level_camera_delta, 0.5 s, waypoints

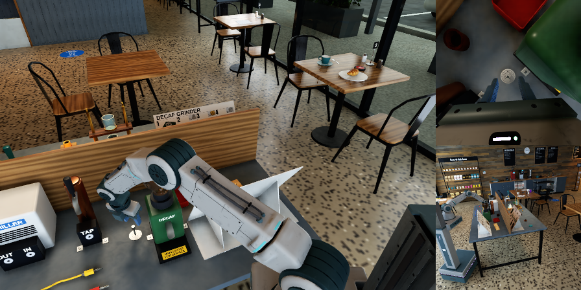R -329 855 713, 7 97 21, 94 0 -34, 44. Base. Camera 949, 0 58 81, 100 1 0

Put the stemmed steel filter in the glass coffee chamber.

R497538500500500500500 B500500500
